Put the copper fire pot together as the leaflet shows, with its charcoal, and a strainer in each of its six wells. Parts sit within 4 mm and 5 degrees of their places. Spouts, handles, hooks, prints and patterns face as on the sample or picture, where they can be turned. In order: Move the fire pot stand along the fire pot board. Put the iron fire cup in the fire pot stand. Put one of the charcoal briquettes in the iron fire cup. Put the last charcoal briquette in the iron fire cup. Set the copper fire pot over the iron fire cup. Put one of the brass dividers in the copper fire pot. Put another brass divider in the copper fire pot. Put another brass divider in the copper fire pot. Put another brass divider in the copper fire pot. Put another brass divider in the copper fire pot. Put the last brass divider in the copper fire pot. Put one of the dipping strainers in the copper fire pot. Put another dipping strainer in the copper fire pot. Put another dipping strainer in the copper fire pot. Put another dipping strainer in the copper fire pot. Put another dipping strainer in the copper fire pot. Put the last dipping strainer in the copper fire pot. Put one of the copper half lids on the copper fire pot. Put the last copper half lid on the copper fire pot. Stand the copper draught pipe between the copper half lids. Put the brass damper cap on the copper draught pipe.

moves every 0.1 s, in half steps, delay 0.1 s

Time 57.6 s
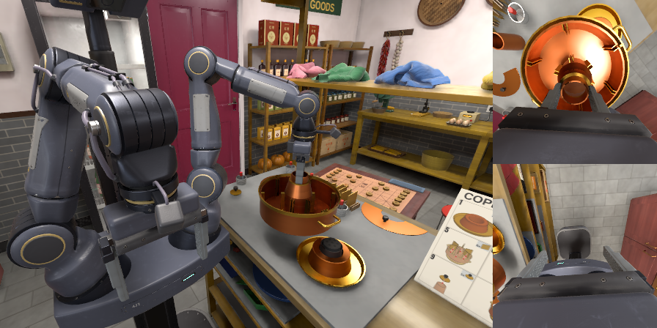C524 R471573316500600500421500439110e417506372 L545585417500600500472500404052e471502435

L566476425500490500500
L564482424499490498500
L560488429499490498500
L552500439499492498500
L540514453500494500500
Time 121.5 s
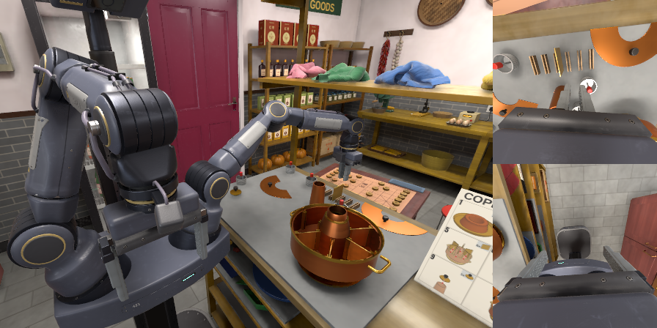C524 R471573316500600500421500439110e417506371 L604615478501600499545499410016e526545465

L512546563500472500500
L507548537500482500500
L501538513
L498526499
L498516499
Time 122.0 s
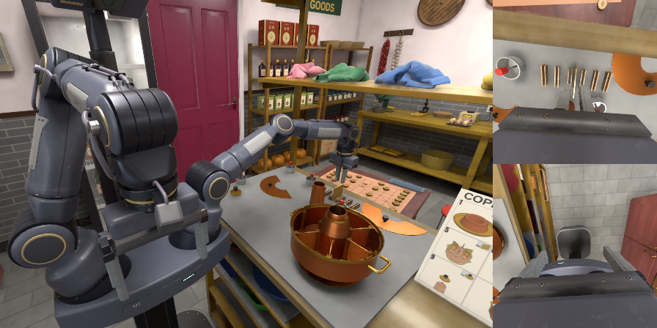C524 R471573316500600500421500439110e417506371 L607625489500600500560500420016e532558467

hold
hold
hold
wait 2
L496514499
L497530497
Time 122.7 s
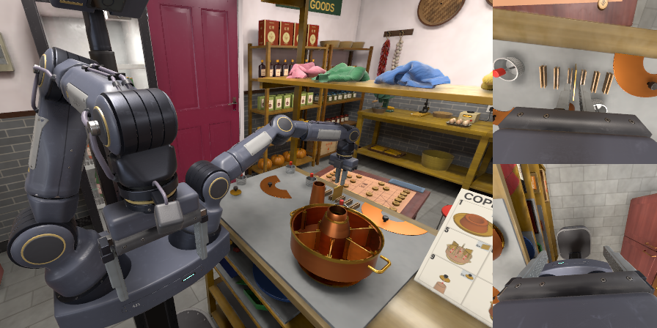C524 R471573316500600500421500439110e417506371 L607628489500600500559500420016e532559467

L496538499e497522510
L498530499
L496518501
hold
hold
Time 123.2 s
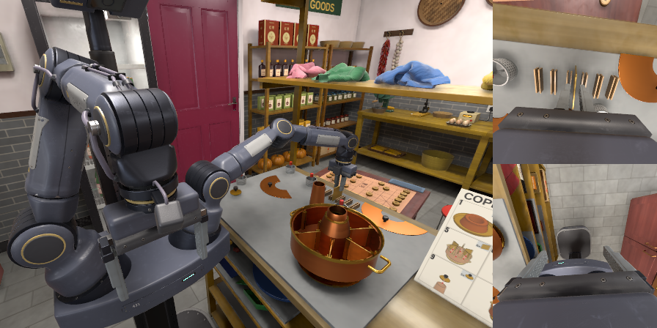C524 R471573316500600500421500439110e417506371 L607635489500600500559500419016e532562469

L498496499500500500484
hold
hold
hold
hold
